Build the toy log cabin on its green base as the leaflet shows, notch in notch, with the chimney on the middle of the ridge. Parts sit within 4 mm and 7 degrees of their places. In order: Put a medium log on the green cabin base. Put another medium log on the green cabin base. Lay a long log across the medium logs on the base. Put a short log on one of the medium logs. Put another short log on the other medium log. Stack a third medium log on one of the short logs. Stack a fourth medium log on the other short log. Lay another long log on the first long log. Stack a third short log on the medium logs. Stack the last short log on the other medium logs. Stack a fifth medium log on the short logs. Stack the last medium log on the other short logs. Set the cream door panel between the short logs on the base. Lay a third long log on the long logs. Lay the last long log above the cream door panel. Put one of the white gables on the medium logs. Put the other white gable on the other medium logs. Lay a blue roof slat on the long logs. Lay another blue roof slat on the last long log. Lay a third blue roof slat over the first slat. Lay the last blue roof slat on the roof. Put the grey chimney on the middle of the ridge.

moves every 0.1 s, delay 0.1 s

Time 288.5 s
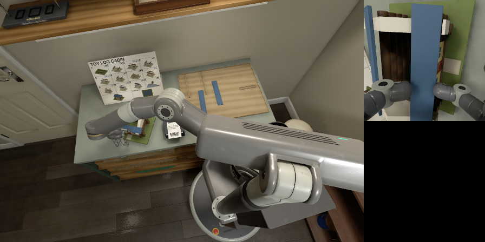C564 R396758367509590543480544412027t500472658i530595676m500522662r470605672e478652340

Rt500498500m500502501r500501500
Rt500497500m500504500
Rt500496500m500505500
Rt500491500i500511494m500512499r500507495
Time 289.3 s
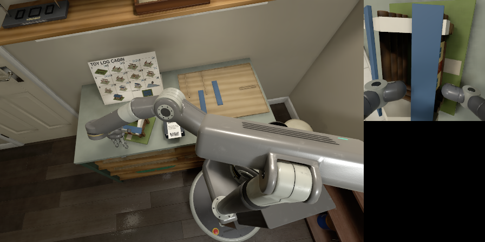C564 R396758368509590543480544412048t500463658i530609668m500535661r470611668e478652340

Ri500510492r500507494
Ri500506495r500505496
Ri500504497r500505496
hold
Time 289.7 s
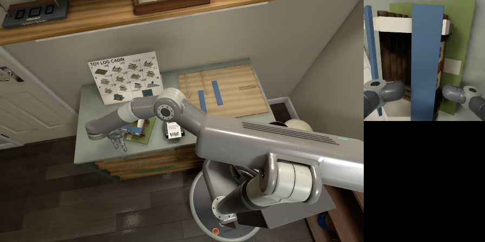C564 R396758368509590543480544412049t500463658i530623658m500535660r470618663e478652340

Rt500501500m500498500r500505495
R502488501500504500500t500502501m500497499r500503497
R505472502499510500500t500500501m500499500r500503497
R517462509498518501500t500502500m500496499
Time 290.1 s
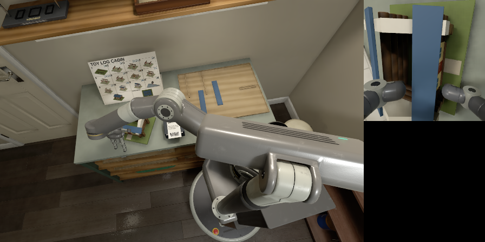C564 R396756368510590543478544413047t500463658i530625657m500533660r470621660e478651339

R532460518497527501500t500500499m500499500e518481510
R545469525497534501500t500501499m500497499e523483517
R553481528497537502500t500505498i500497503m500491497r500501499
R555491529497538502500t500499501i500500499m500500501r500504496
